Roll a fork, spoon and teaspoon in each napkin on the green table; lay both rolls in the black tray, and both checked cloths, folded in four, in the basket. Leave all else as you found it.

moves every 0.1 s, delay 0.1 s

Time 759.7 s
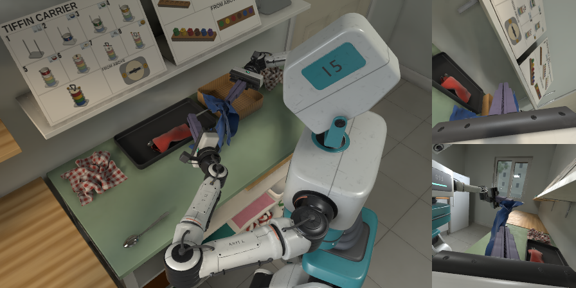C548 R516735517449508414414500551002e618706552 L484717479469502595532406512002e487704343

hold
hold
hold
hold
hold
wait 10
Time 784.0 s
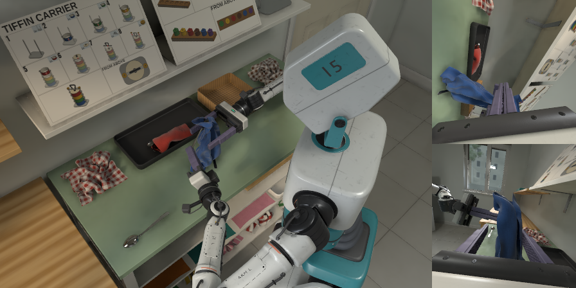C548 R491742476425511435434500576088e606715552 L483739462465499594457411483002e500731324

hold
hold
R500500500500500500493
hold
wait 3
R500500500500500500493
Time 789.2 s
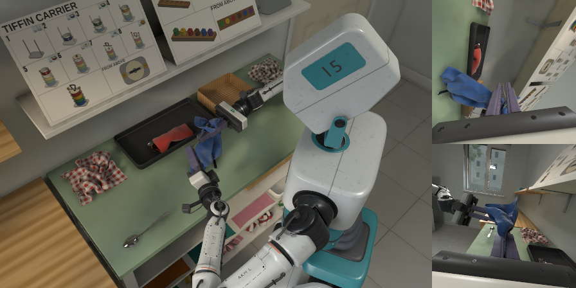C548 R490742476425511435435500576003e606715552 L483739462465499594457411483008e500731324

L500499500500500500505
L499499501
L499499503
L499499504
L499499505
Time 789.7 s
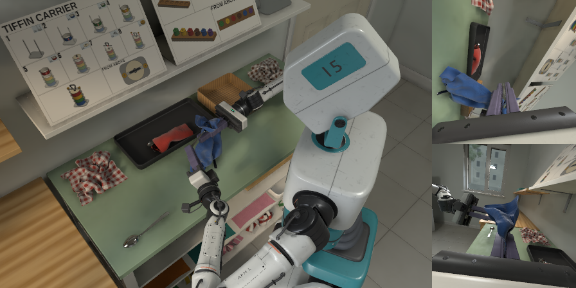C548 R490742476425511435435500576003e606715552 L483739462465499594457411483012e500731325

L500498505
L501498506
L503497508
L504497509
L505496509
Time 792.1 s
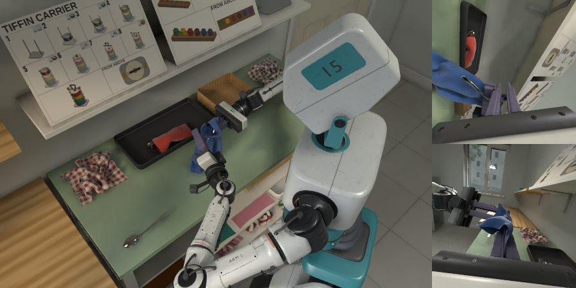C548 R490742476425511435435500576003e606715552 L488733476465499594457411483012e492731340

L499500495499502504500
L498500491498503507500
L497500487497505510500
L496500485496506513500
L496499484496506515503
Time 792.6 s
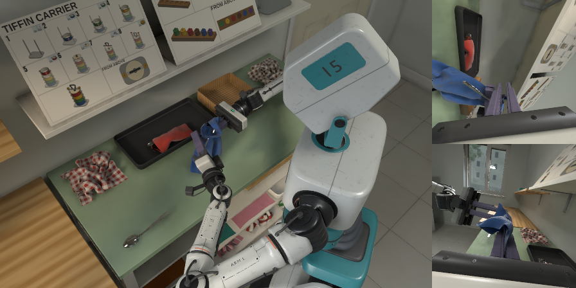C548 R490742476425511435435500576003e606715552 L487733472469499595465407487012e494728334

L497500485496507515500
L498501488497507515500
L498502492498507516500
L499503495499507516500
L500504497499506515500
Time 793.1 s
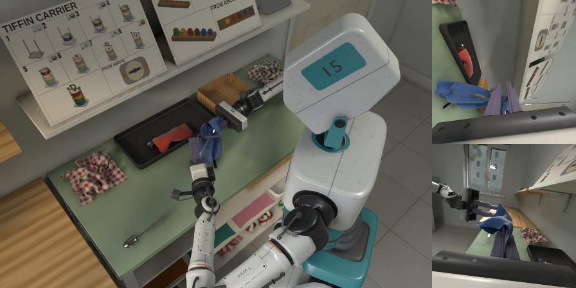C548 R490742476425511435435500576003e606715552 L486733465482497598493400496015e499727324

L502504500500506513500
L501503500500505513500
L497505497499505515500
L498504497500506516503e523541513
L499505498500506516500e518531514
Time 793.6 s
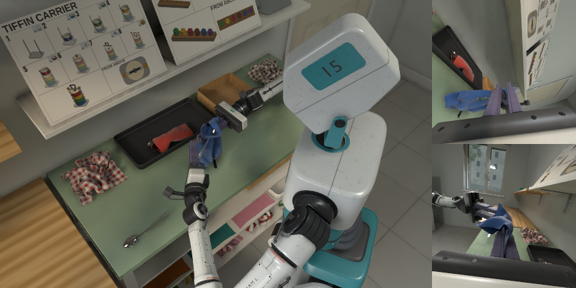C548 R490742476425511435434500576003e606715552 L486736464495496600520402497015e510747325

L500504498501506516500e511521513
L500504498502506516500
L500504499502506516500
L501504500503506517500
L501505500504506516500
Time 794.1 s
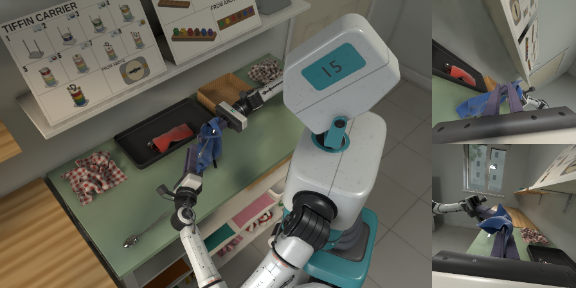C548 R490742476425511435435500576003e606715552 L485738463508494600548413491018e516760332

L501506500505506516503
L501505499505506516500
L501505500505506516500
L501505500505506516505
L501506500505505516500
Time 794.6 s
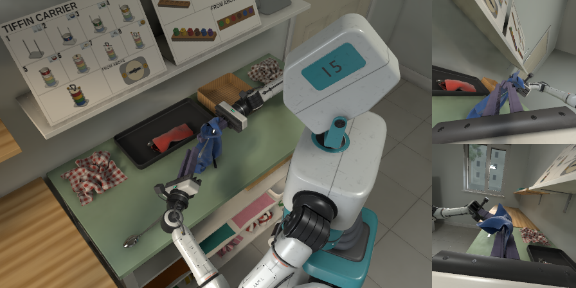C548 R490742476425511435435500576003e606715552 L486741462522490597571433477021e518766341

L501506500505505516500
L501506500506506515500
L501506500507506515500
L501506501508505515500
L502506501508504514500
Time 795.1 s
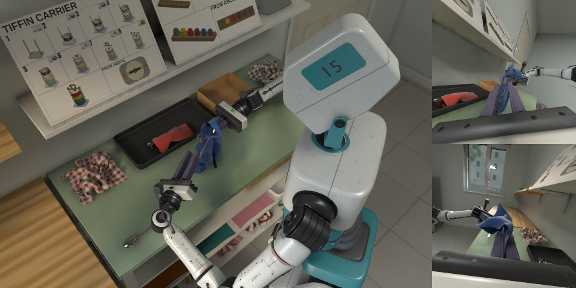C548 R490742476425511435435500576003e606715552 L487744462536487593583460462023e516767349

L502506501509504514500
L502507501510505514503
L502507501510505514500
L502506501509505513500
L502505501507504511500
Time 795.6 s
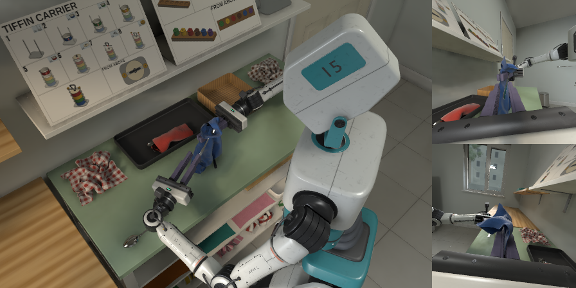C548 R490742476425511435435500576003e606715552 L488748463548482586586491450023e514768359

L502505501506503509500
L501504501504502506500
L500502500502501504500
hold
L500500500
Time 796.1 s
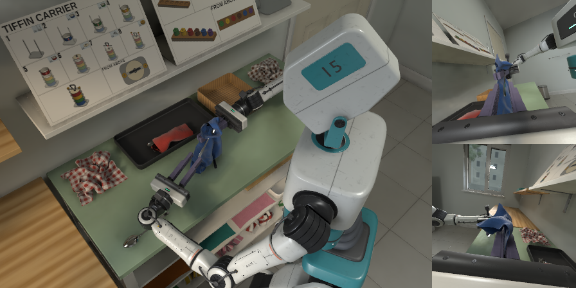C548 R490742476425511435435500576003e606715552 L488750463555481581583509446026e512766364

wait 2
L501500502
L503499504500500500497
L506498507
L509497510
L509497511
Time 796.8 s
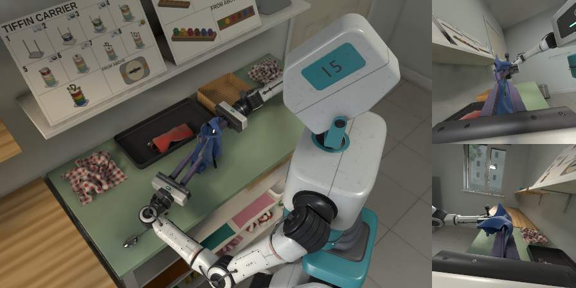C548 R490742476425511435435500576003e606715552 L490750465555481581583510446023e512767365

L509498511500500500496
L509498510
L508497510500500500497
L507496508
L506496506500500500496
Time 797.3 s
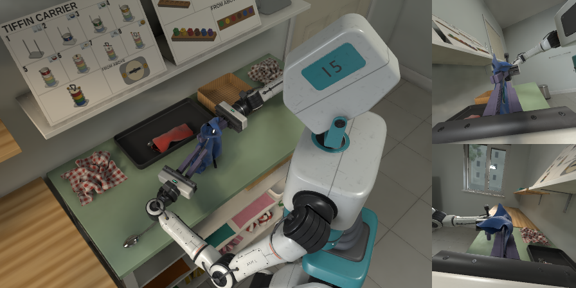C548 R490742476425511435435500576003e606715552 L495748471555481581583510446016e514768367

L506496505
L506496504
R499501499 L507494505
R498502498500501500500 L508493506501501500497
L509492506501501500500
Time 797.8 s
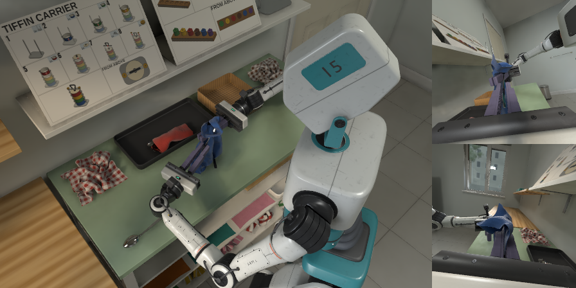C548 R491742477425510435434500575003e607714552 L497747473554482582584509447013e515769367

L510492507
L510491507
L511490508
L512489508
hold
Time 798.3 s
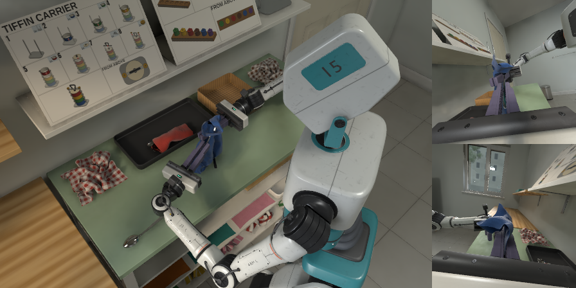C548 R491741477424509435435500576003e608715552 L497746474553482583585508448009e515769366

hold
L509492507
hold
hold
hold
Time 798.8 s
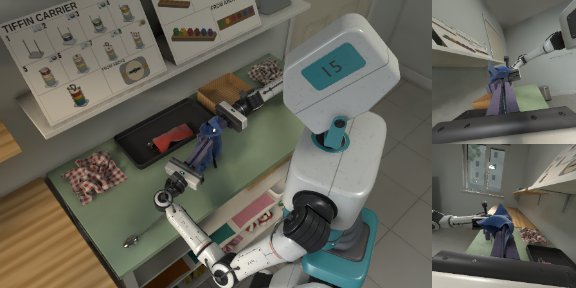C548 R490742476424510436435500576003e607715552 L500743475555481582584509446009e515769368

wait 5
L500498502500500500503
L501498502500500500491
hold
hold
hold
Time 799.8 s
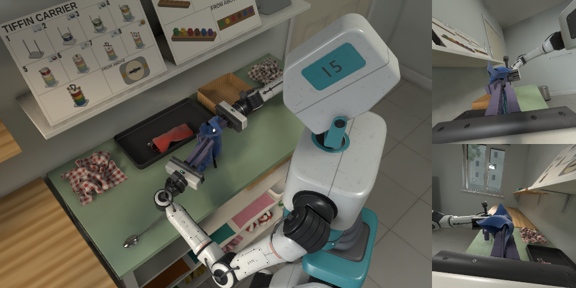C548 R490742477424511436435500576003e607715552 L501743476555482581583509446011e515769368

hold
hold
hold
hold
hold
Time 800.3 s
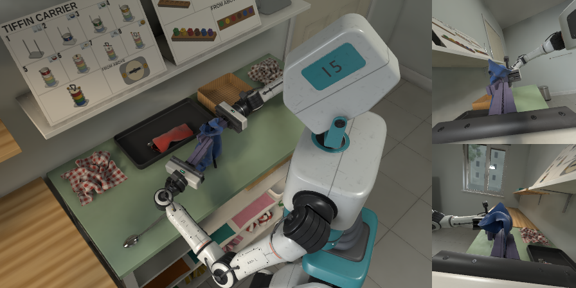C548 R490742476424510435435500576003e606715552 L500743476555481581583509446002e515769368

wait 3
R500500501
R498500502
R497499502
R497499501
R497499502
R497500502
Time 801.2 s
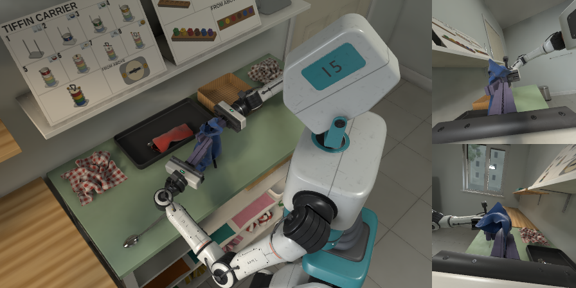C548 R489742476424510435435500576003e606715552 L500743476555481581584509446002e515769368

R497500502
R498499502
R498499502
R497500502
R497500502
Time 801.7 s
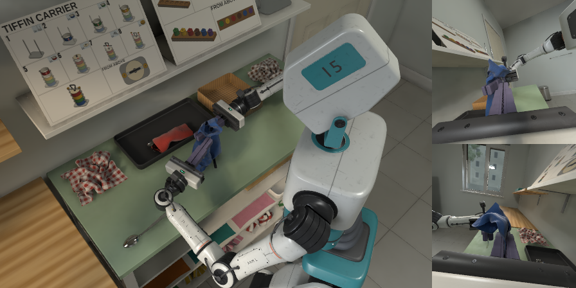C548 R488742478424510435435500576003e605714551 L500743476555481581584509446002e515769368

R497500502
R497500502
R497500502
R497500502
R497499502
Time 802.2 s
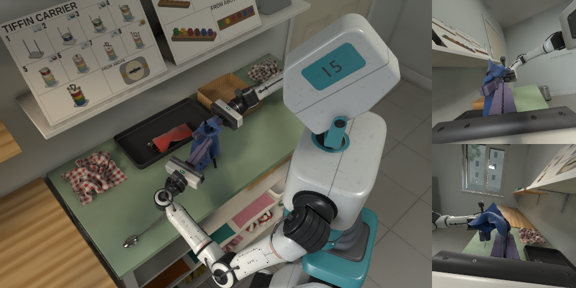C548 R486742479424510435435500576003e603714551 L500743476555481582584509446002e515769368

R497499502
R497500502
R497500502
R497500502
R497500502
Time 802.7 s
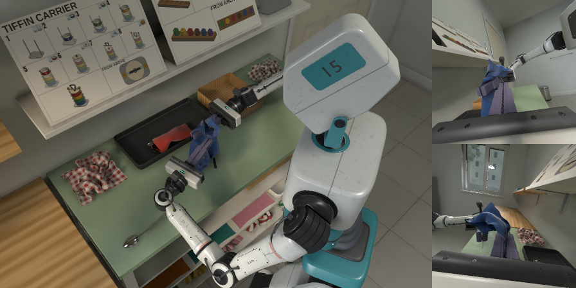C548 R485742479424510435435500576003e602714551 L500743476555481582584509446002e515769368

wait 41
R500500501500500500490
R499500501
R498500502
R497500502
R496501503
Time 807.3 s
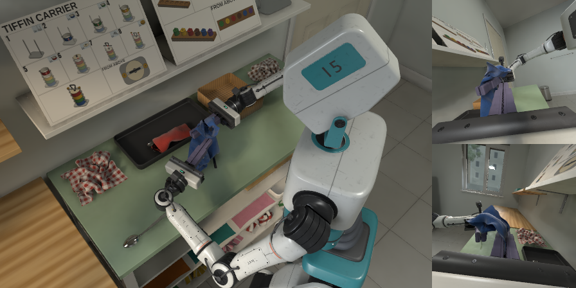C548 R484741480425510435435499576003e602714551 L500743476554481582584509446002e515769368

R496501503
R496500503
R496500503
R496500504
R496500504
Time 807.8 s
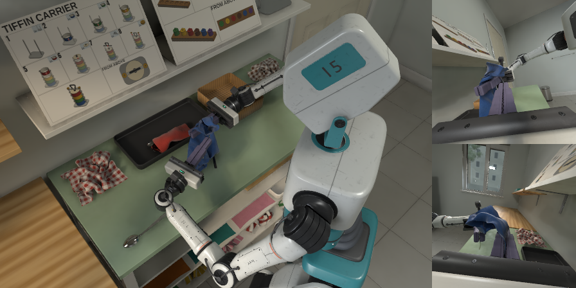C548 R483741480425510435434499575003e601713551 L499743476553481582584508447002e515769368

R496500504
R495500504
R495501504
R495501505
R495500505
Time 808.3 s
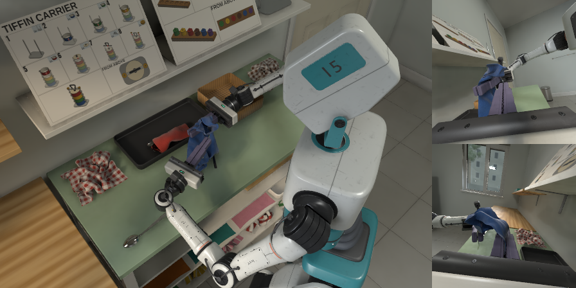C548 R482741481425510435434499575003e600713551 L499743476553481583585508447002e515769368

R495500504
R495500503e494496499
R495500504
R496500504
R496500505
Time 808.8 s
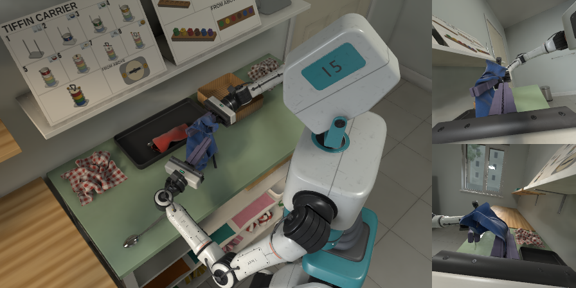C548 R480741482425510435435499576003e598712551 L499743476553481583585508447002e515769368

R496499505
R495499505
R495500505
R495500505
R495500505
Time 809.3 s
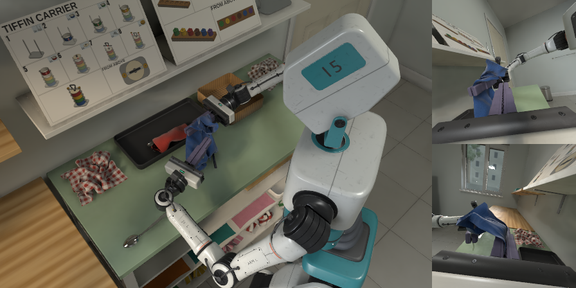C548 R479741483425510435435499576003e597712551 L499743476553482583585508447002e515769368

R495500505
R495501506
R495500506
R495500506
R494500506
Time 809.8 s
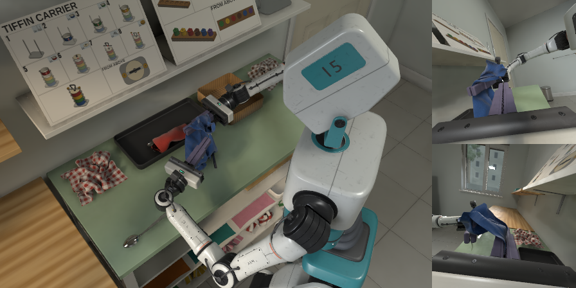C548 R478741483425510435434499575003e597711550 L499743477552482583585507448002e515769368

R494500506
R494500507
R493500507499501499500
R493500508
R493501508
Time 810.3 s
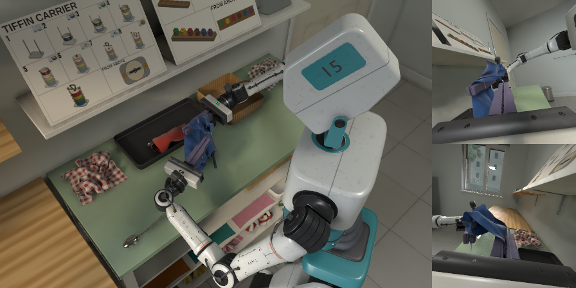C548 R477740483425510434434499575003e596711550 L498743477551481584586507449002e515769367

R492501509
R492500509
R492500509
hold
hold
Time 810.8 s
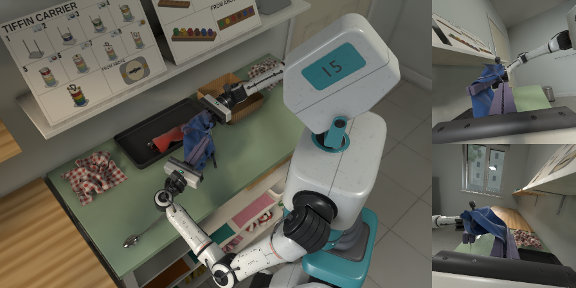C548 R476740484426510434434498575004e595711550 L498743477551481584586507449002e515769367

hold
hold
hold
hold
hold
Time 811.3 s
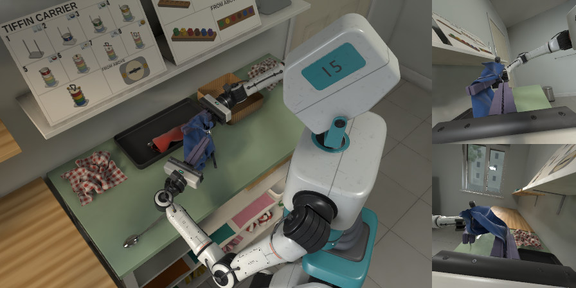C548 R476740484426510434434498575004e595711550 L498743477551481584586506449002e515769367

hold
hold
hold
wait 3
R493501510
R491500510
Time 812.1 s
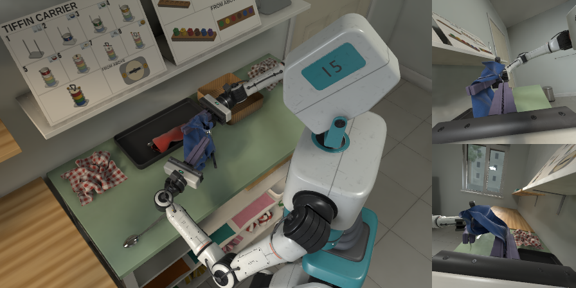C548 R476740484426510434434499575004e595711550 L498743477551481584586506450002e515769367

R491500510
R491501511
R490501512
R489501512
R489500512
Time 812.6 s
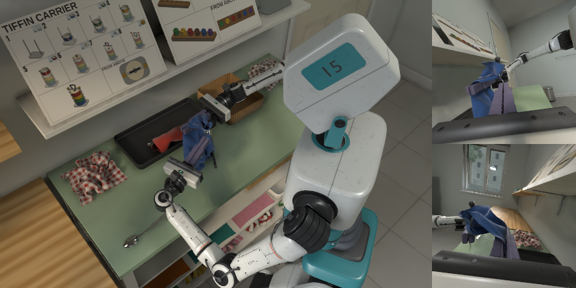C548 R476740484426509434433498574004e594711550 L497743477550482585586506450002e515769367

R489500513
R489501513
R488501514
R488500514
R488500515
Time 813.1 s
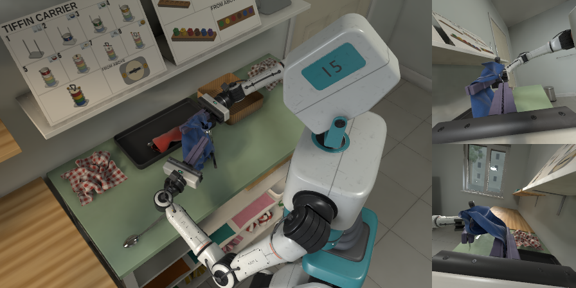C548 R475740484426509433433498574004e593711550 L497743477549482585587506451002e515769367

R487500515
R487501515
R500500500500500500500 L500500500500500500500
hold
hold
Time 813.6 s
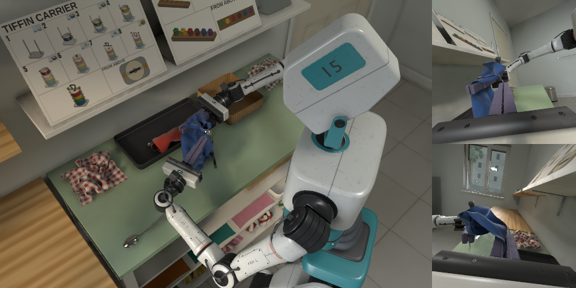C548 R474740484426509433433497574003e593711550 L495743478547482586588505453002e515769367

hold
hold
hold
hold
hold
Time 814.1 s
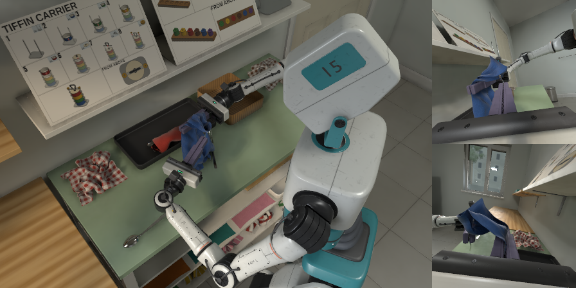C548 R474740484426509433432498574003e593711550 L496743477548481586588506452002e515769367

hold
hold
hold
hold
hold
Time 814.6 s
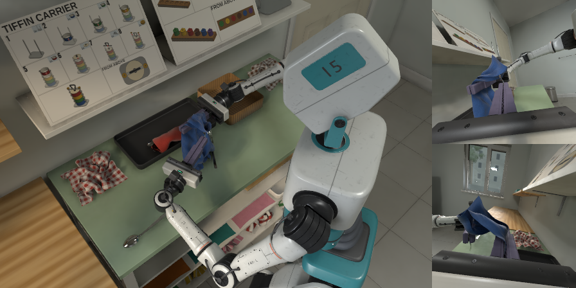C548 R474740484426509433432498574003e593711550 L496743477548481586588506452002e515769367

hold
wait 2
R499500501
R499502500
R499503498
R499503497
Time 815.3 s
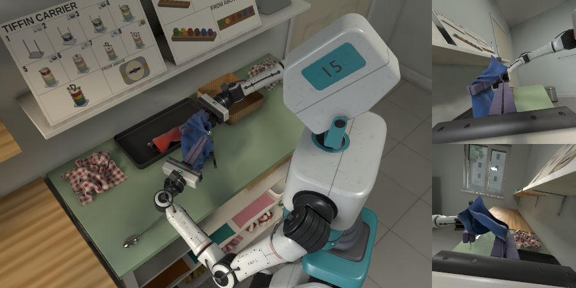C548 R474741484426509433432498574003e593712549 L496743477548481586588506452002e515769367

R500504497
R500505497
R500504496
R499504496
R500505496
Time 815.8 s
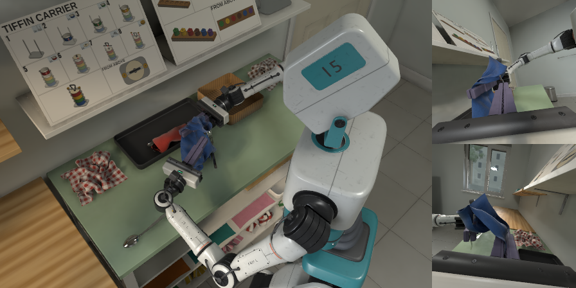C548 R474743482426509433432498574003e592713549 L496743477549482585587506452002e515769367

R500505496
R500504496
R500504496
R500504496
R500504496
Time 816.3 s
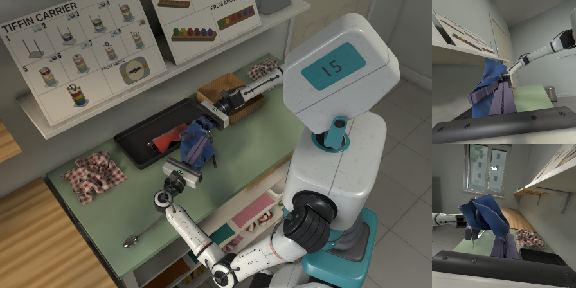C548 R474745480427509433432498574003e592716549 L496743477549482585587506452002e515769367

R500505496
R500505496
R500504496
R500503496
R500504495
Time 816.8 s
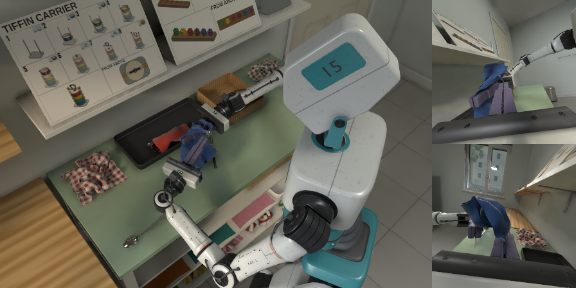C548 R475747478426509433432498574003e591718548 L496743477548482586587506452002e515769367

R501504495
R501504495
R501504495
R501504495
R501504495
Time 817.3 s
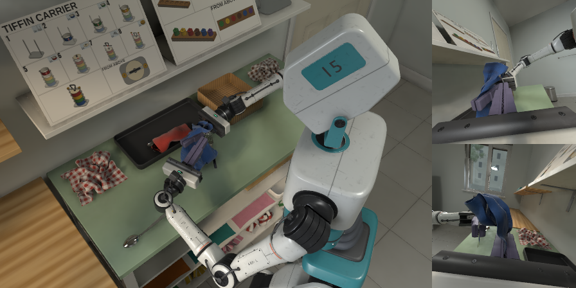C548 R476749475426509433432498574003e591720548 L496743477548482586587506452002e515769367

R502504495
R502503494
R502503494
R502503494
R502503495
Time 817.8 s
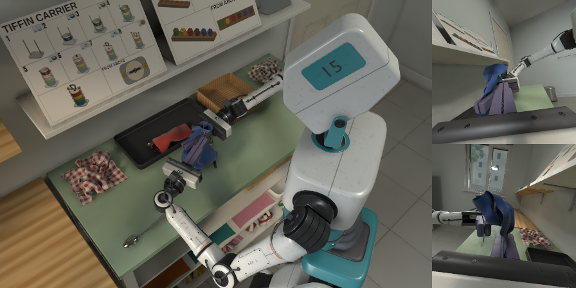C548 R477750473426509433432498574003e592722548 L496743477548482586587506452002e515769367

R502503495
R502503495
hold
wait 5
R499502499
R499503498
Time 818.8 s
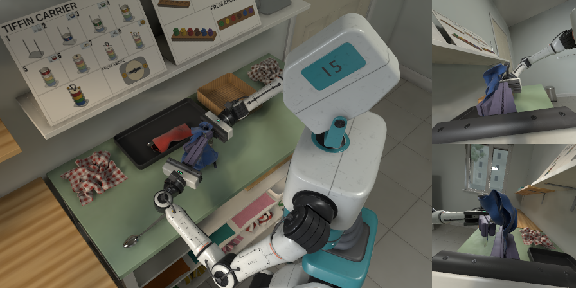C548 R478751471426509433432498574003e593723548 L496743477549482585587506452002e515769367

R498503498
R498503498
R498503498
R498503499
R498504499
